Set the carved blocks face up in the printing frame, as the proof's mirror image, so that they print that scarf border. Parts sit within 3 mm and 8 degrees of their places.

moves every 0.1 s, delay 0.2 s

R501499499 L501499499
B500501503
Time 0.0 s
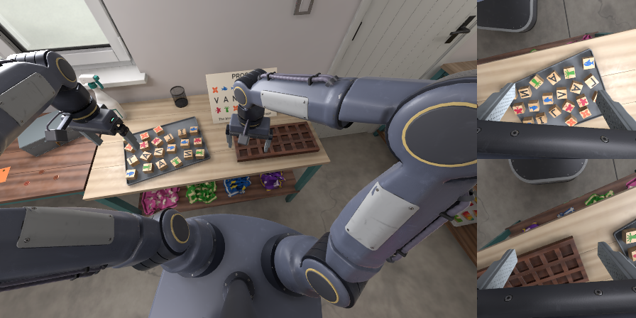C558 R510623338500600500401500516110e556533283 L411608332500600500401500516110e429531258 E508559

B501504510
B503507521
B505511532
B506515543
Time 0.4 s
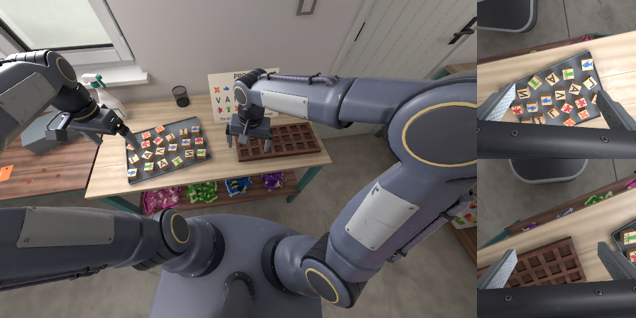C558 R510623338500600500401500516110e556533282 L411608332500600500401500516110e429531258 E508559

B507519553
B508521561
B509524567
B509526575
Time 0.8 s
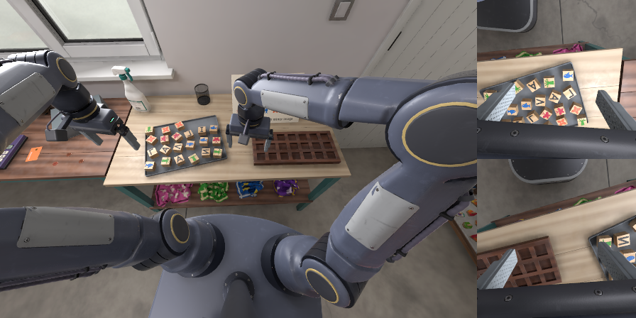C558 R510623338500600500401500516110e558533281 L411608332500600500401500516110e431531259 E508559

B509528579
B510529583
B510531586
B510530585
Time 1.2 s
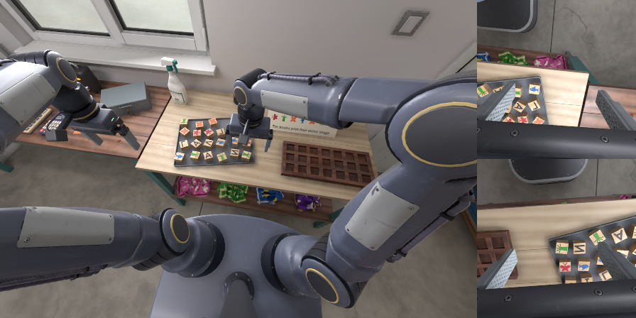C558 R510623338500600500401500516110e556533283 L411608332500600500401500516110e429531258 E508559

B510530585
B510529584
B510528579
B509526573
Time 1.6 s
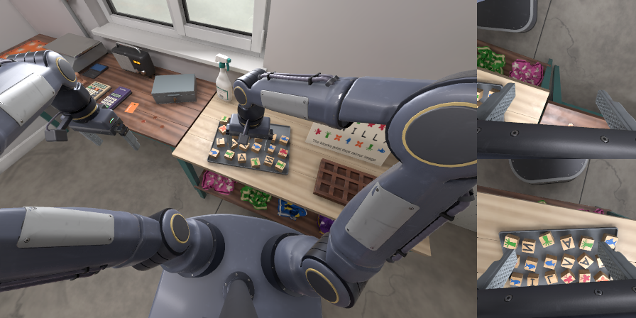C558 R510623338500600500401500516110e558533280 L411608332500600500401500516110e431531259 E508559

B508523566
B507520560
B507517551
R501500499 B506514541
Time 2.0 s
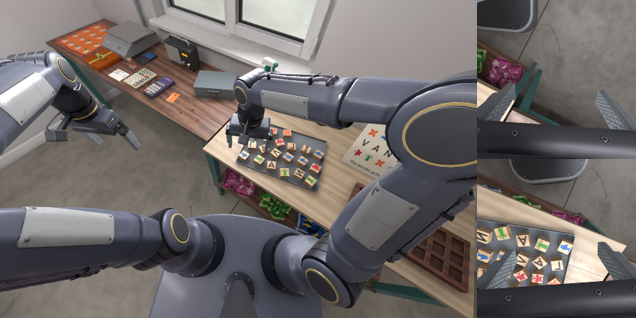C558 R510623338500600500401500516110e558533281 L411608332500600500401500516110e431531259 E508559

B504511529
B503507519
hold
hold
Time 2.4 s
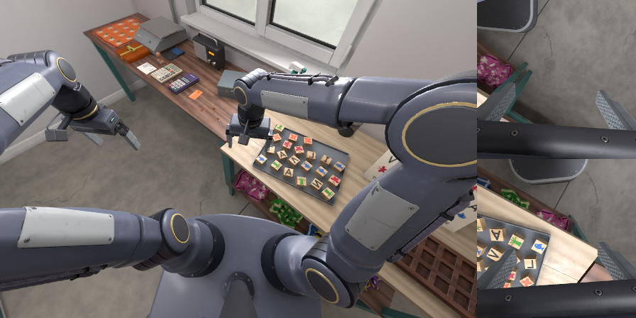C558 R510623338500600500401500516110e556533283 L411608332500600500401500516110e430531258 E508559

hold
hold
hold
hold
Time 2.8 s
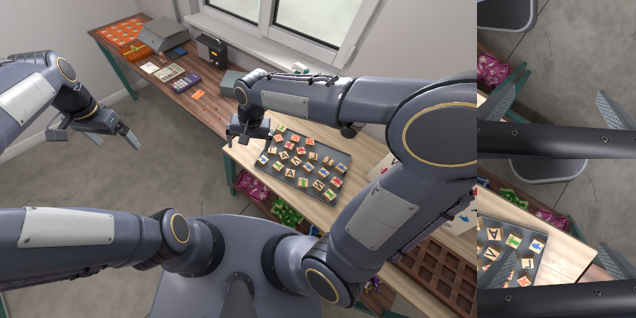C558 R510623338500600500401500516110e556533283 L411608332500600500401500516110e429531258 E508559

hold
E498501
E481506
E454514
E427521
E415525
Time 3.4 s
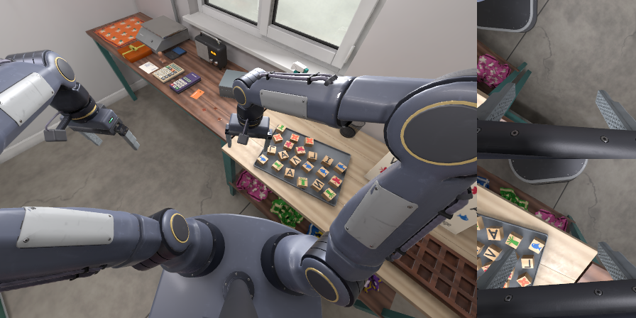C558 R506623338500600500401500513110e554533285 L408608329500600500401500513110e429530256 E506560

E427521
hold
hold
hold
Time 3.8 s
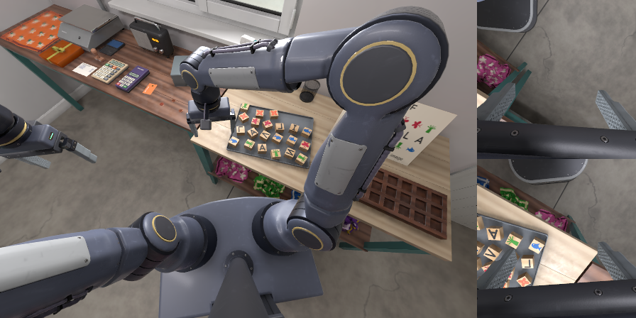C563 R478622338500600500401500485110e539532300 L386607301500600500401500485110e426529237 E490565

hold
hold
hold
hold
R512497499502501501500
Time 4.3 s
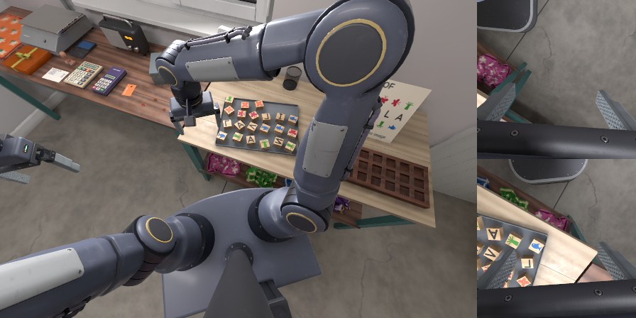C564 R471621336500600500403500477110e534532303 L381607293500600500403500477110e427529232 E486566

R525495500504502501500
R541491500507504502500
R551489501509505502500
R561486501510506502500
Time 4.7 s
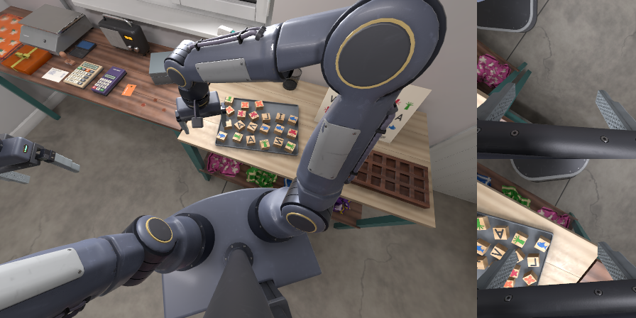C564 R479620336499600505402500480110e542529298 L381607293500600500403500477110e427529231 E486566

R564486501510506502500
R568485501511506501500
R567486501511506501500
R566486501510506500500
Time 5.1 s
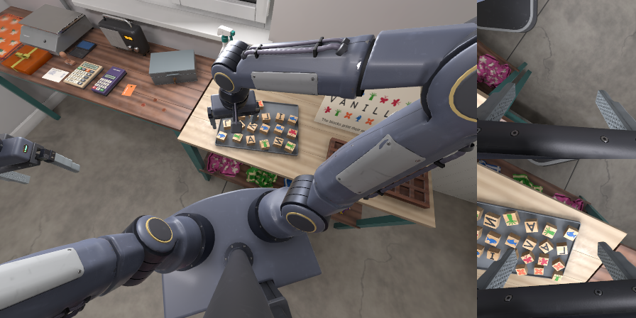C564 R505614336497598520401499488110e566529283 L381607293500600500403500477110e426529232 E486566

R568485501510506500500
R567485501510506500500
R567485501511506500500
R568485501511506500500e536537449
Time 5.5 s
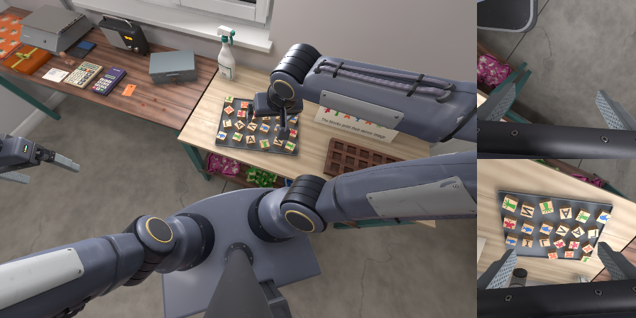C564 R528609336498595532400500495110e583535268 L381606293500600500403500477110e426529232 E486566

R567484501510506499500e529539452
R567484502510506499500e521538455
R567484502510506499500e514537457
R561485501510506499500e509533464
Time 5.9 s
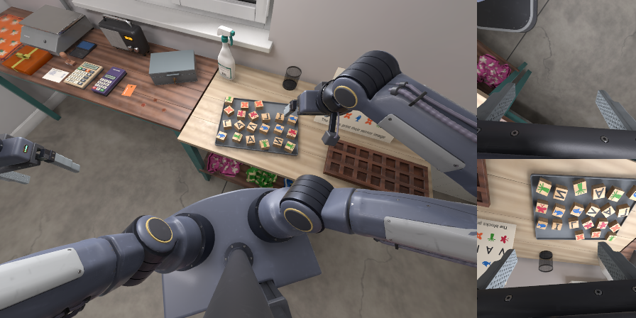C564 R559603336501588548400499504110e600554243 L381606293500600500403500477110e426529232 E486566

R554487501509505498500
R541490501508504498500
R527493501505503499500
R513495501503502499500
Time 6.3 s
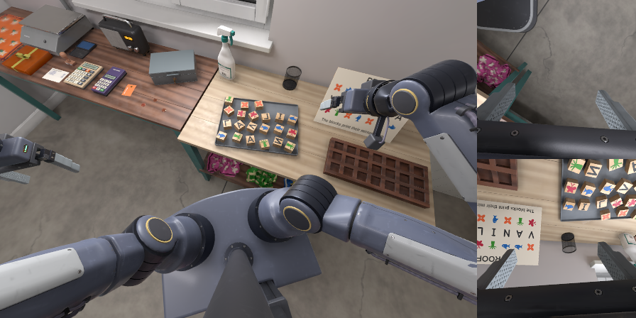C564 R580598336506581558401499511110e602566230 L381606293500600500403500477110e426529232 E486566

hold
hold
R500500500
R500501500499502500460
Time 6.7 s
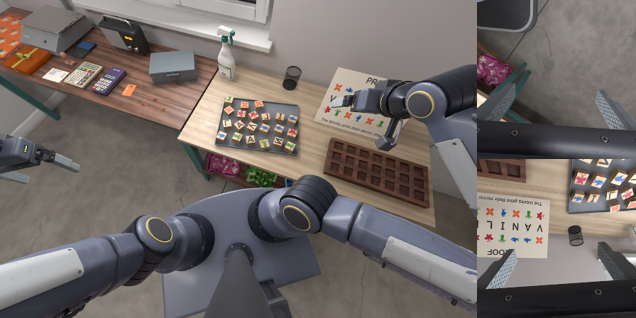C564 R584597336507579560401500512110e602567228 L381606293500600500403500477110e426529232 E486566

R498509501497509501460
R495518502494518502460e484471511
R491530503491529503500e474453525
R488539503489537504500e466442541
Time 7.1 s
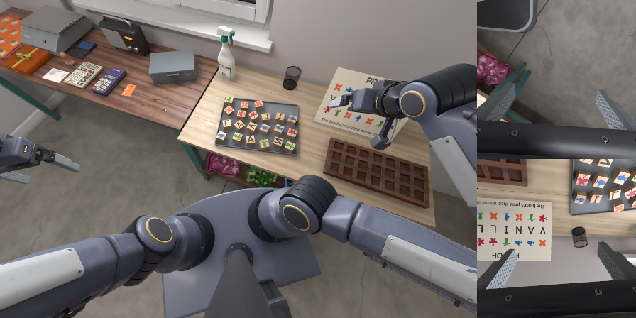C564 R583599337512581557402499521110e600565229 L381606293500600500403500477110e426529232 E486566

R485547503488542507460e462440557
R483550503489543509467e462449569
R482551504490543511500e463461573
R481550504492543512500
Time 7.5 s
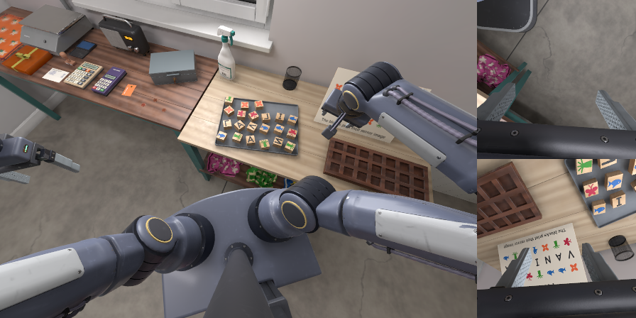C564 R578616338529590533426500567061e588543245 L381607293500600500403500477110e426529232 E486566

R480550505494543513500
R478550505496543514500
R478550506499543514500
R478549507501542514500
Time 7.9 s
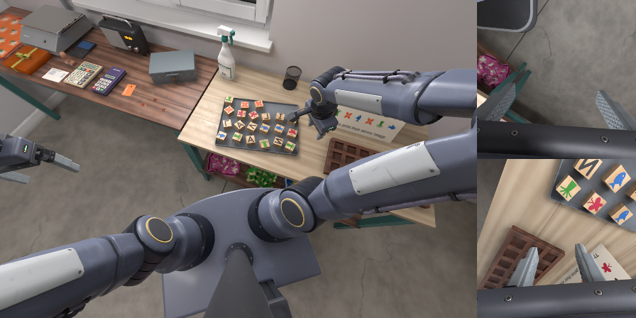C564 R570637340524597505478500598050e574531275 L381606293500600500403500477110e426529232 E486566

R480546506502539513500
R483542506503534511500
R489533505504523508500
R493527503503515505500
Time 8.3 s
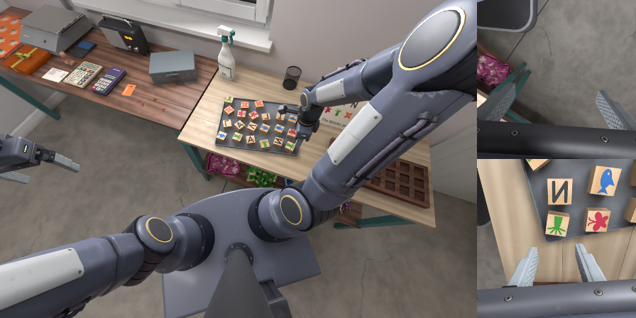C564 R561659343505600497539501592050e562534304 L381606293500600500403500477110e426529231 E486566

R497515501502507503500
R498505499501502501500
hold
R500499499
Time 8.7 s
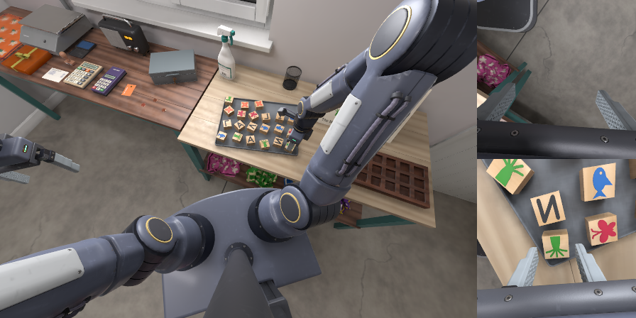C564 R559666344500600500552501585050e561537311 L381606293500600500403500477110e426529231 E486566

hold
hold
R500510500
R500519500
R500518500
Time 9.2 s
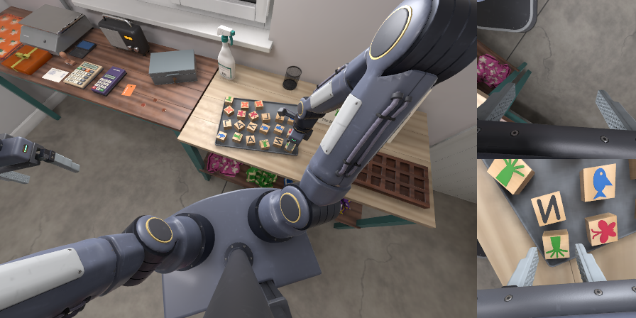C564 R559667345500600500552500586050e561537312 L381606293500600500403500477110e426529232 E486566

R500509500500500500482
hold
hold
hold
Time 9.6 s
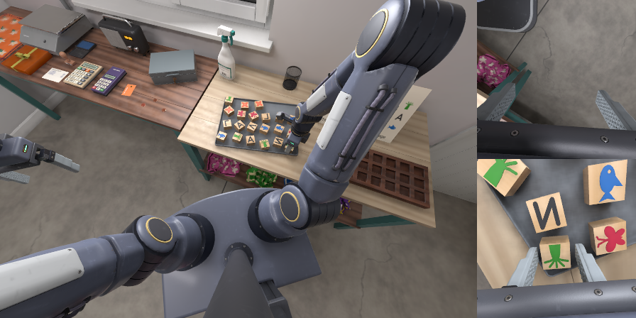C564 R559672344500600499552500586050e560540317 L381606293500600500403500477110e426529231 E486566

hold
R501500499500500500492
R501498499
R500489499
R500479499501500500504
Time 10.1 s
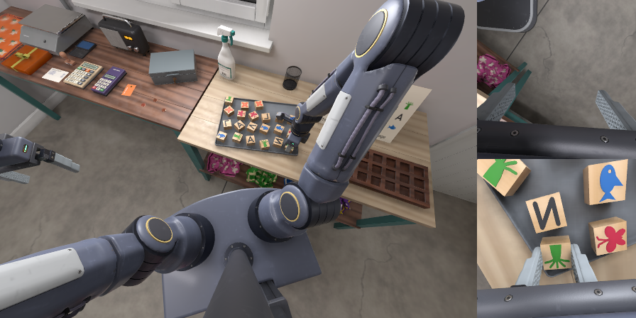C564 R559672344500600499552500586036e560540317 L381606293500600500403500477110e426529231 E486566

R501472499
R504470499500498500500
R513476500499490500500
R522484500500480500500
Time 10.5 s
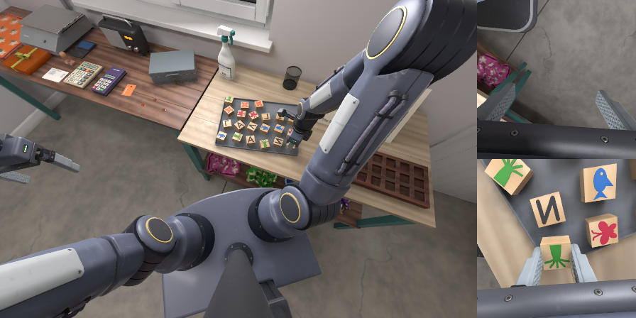C564 R559666344500600500552500586036e561536310 L381606293500600500403500477110e426529231 E486566

R534492500500469500500
R542497500500461500500
R549500500500456500500
R550500500500455500500
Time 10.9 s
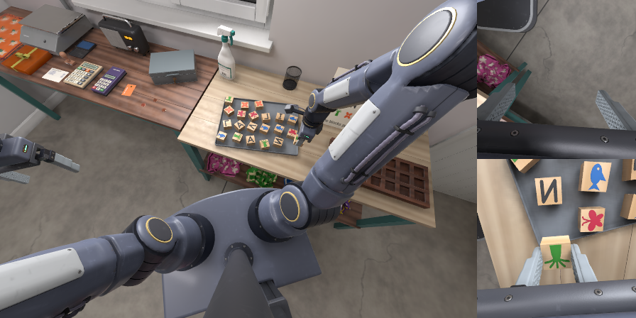C564 R570658344500600500521500598036e569534301 L381606293500600500403500477110e426529232 E486566

R552500500500455500500
R553500501500454499500
R552500500500454499500
R550500500500455500500
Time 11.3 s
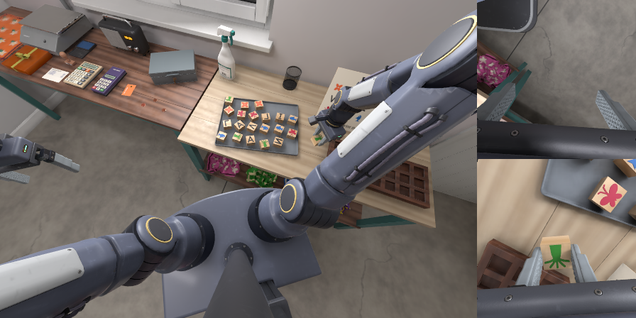C564 R587658345499600500468500595036e574536301 L381606293500600500403500477110e426529232 E486566

R544502500500460500500
R536505500501466500500
R523507500501477500500
R513509499500486499500
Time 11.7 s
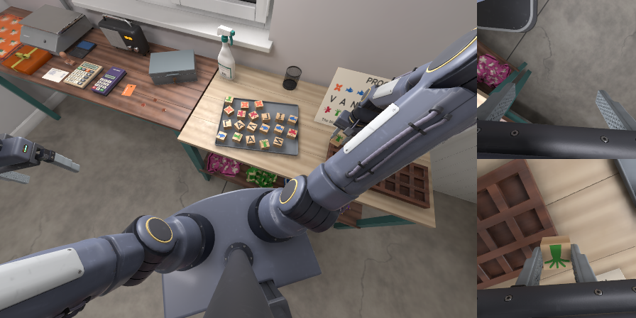C564 R607659344499600499419500559036e582540302 L381606293500600500403500477110e426529232 E486566

R506506500500493499500
hold
hold
hold
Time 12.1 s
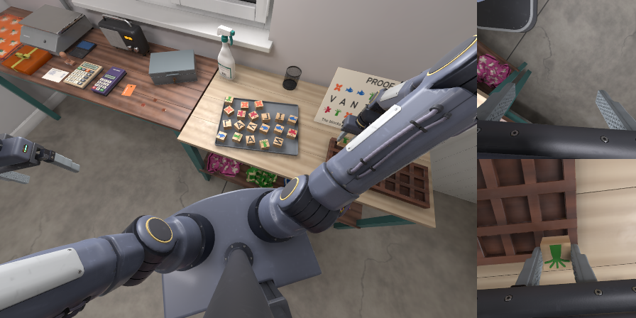C564 R614662344500600500408500539036e586543303 L381606293500600500403500477110e426529231 E486566

hold
hold
R499498499
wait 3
R500506498
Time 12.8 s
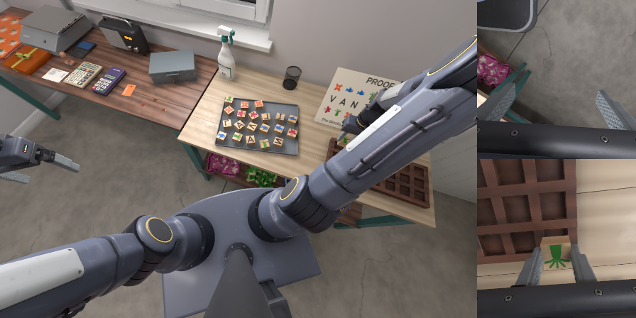C564 R614662344500600500408500538036e585543303 L381606293500600500403500477110e426529232 E486566

R500512497500501500500
R500514497
R500511499
R500510499
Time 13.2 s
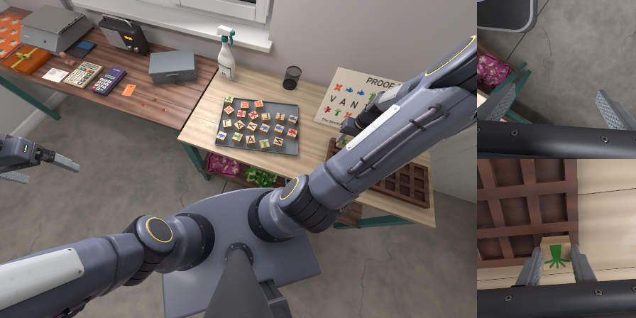C564 R614665344500600500408500539036e586544304 L381606293500600500403500477110e426529232 E486566

R500509499
R500507499
R500504499500500500510
R500502500500500500506
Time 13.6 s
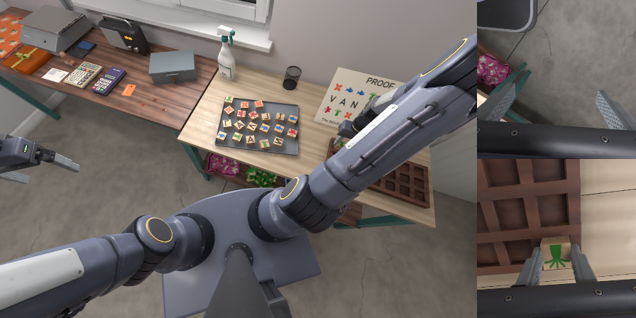C564 R614670344500600500408500539036e588547307 L381606293500600500403500477110e426529231 E486566

hold
hold
R500498499
R499489499
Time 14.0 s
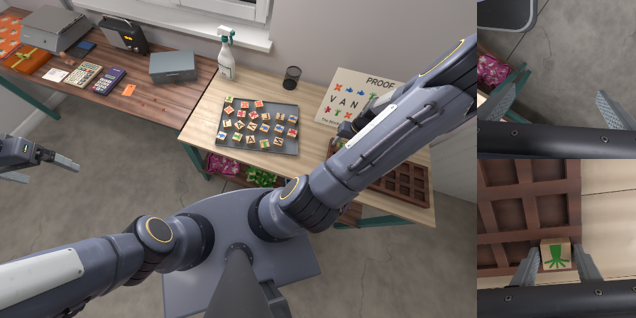C564 R614671344500600500408500539045e588547308 L381606293500600500403500477110e426529232 E486566

R499480499
R495476501
R488478503500500500507
R474484508
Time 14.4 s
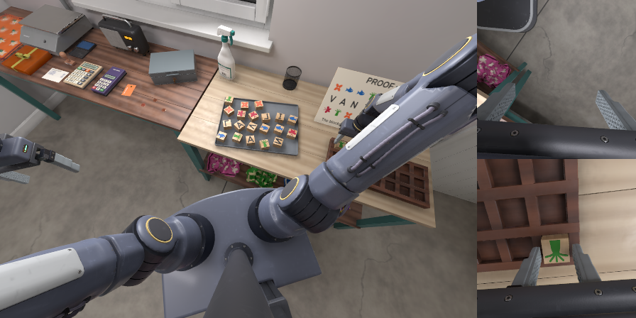C564 R614666344500600500408500539042e587545306 L381606293500600500403500477110e426529232 E486566

R460491512
R446497516
R438500519
R435501520e486499513
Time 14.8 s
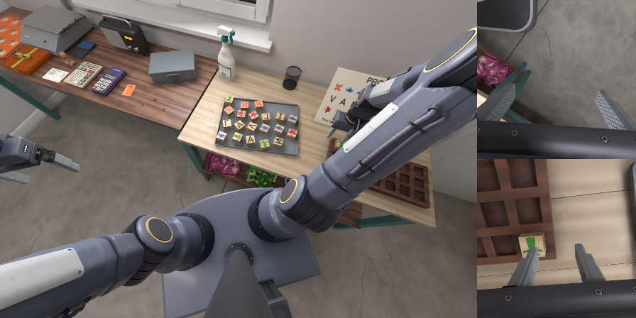C564 R602660348500600500408500539049e582541303 L381606293500600500403500477110e426529232 E486566

R436502520
R444505517
R454509514500499501500
R467511510
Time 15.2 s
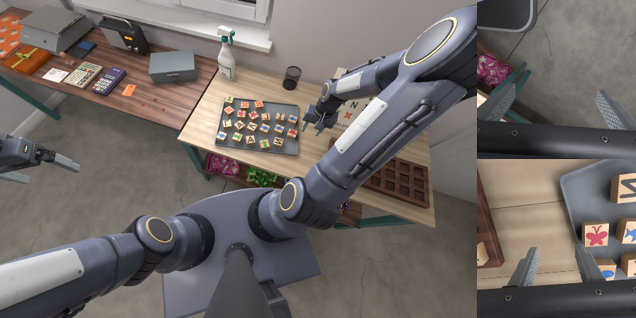C564 R574661358501600500408501539049e574541310 L381607293500600500403500477110e426529231 E486566

R479511506
R490508503
hold
hold
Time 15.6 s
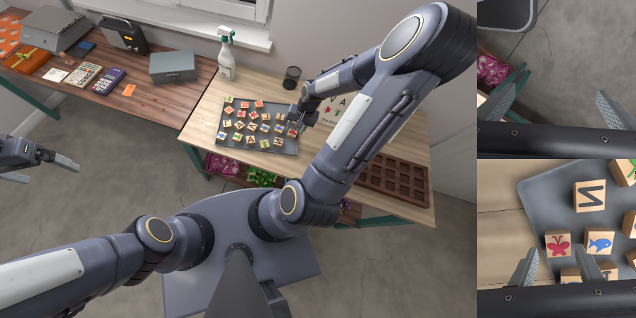C564 R564666361500600499408500538049e571543316 L381607293500600500403500477110e426529231 E486566

hold
R500510499501500500500
R500519498
R500519498
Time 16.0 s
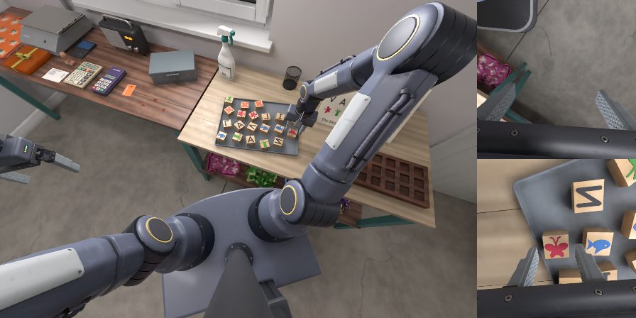C564 R564666361500600500408500538049e570543317 L381607293500600500403500477110e426529231 E486566

R500509499500500500482
hold
R500500499
hold
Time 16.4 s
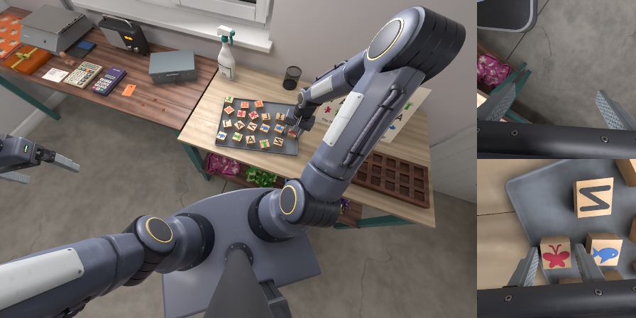C564 R564672361500600500408500538049e570546321 L381607293500600500403500477110e426529231 E486566

hold
hold
R500498499
R500489499500500500493
R500479499
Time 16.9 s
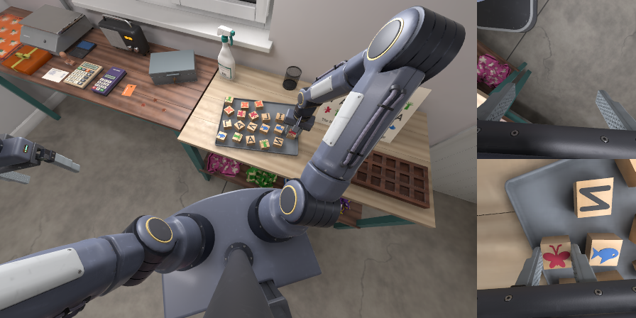C564 R564672361500600500408500538036e570546321 L381607293500600500403500477110e426529231 E486566

R502471499
R505471498500502500500
R514476495500509500500
R525484491500518500500
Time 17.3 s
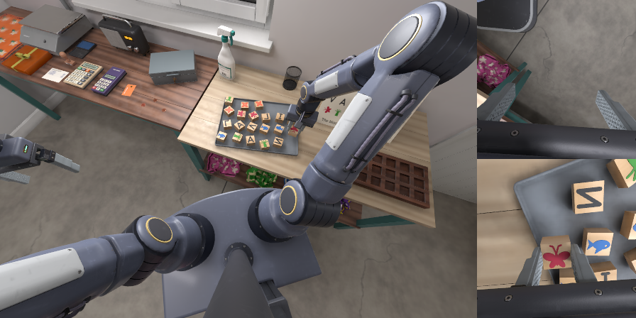C564 R564664361500600500408500538036e570543316 L381607293500600500403500477110e426529231 E486566

R538492487500528500500
R549497484500537500500
R555499482500540500500
R558500480500540500500
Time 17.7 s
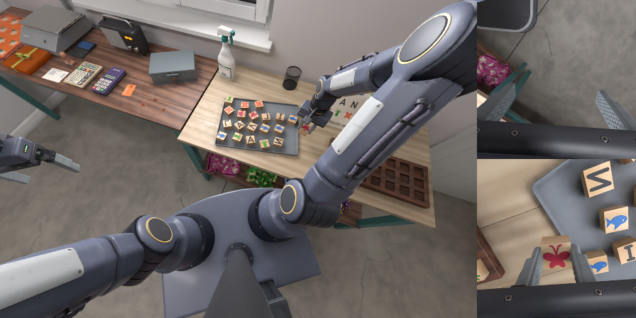C564 R576658357500600500423500564036e572539308 L381607293500600500403500477110e426529232 E486566

R560500479500540499500
R559500480500540499500
R559500480500541500500
R557500480500540500500
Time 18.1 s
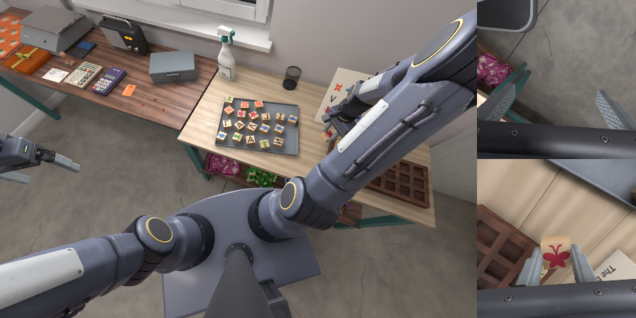C564 R599659348500600500470500596036e576539305 L381606293500600500403500477110e426529232 E486566

R549502483500535500500
R540504486500529500500
R526508491500520499500
R517509494500512499500
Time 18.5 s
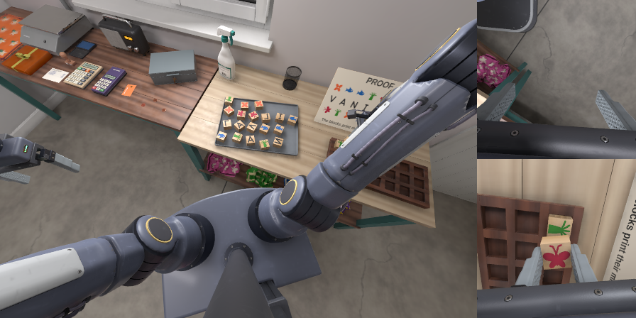C564 R622660340499600500528500596036e582543307 L381606293500600500403500477110e426529232 E486566

R507506497500505500500
hold
hold
hold
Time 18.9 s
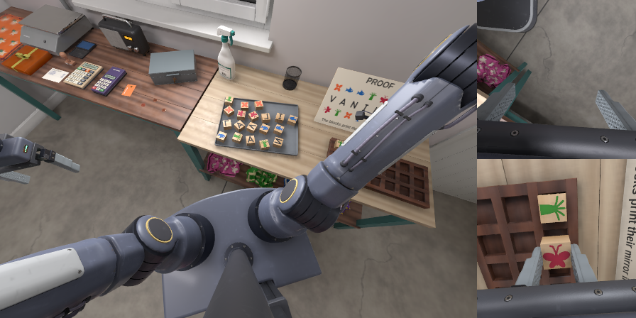C564 R627662339500600500539500592036e584545309 L381606293500600500403500477110e426529232 E486566

hold
R500506500
R500512500
R500514499
R499511499
R499509499
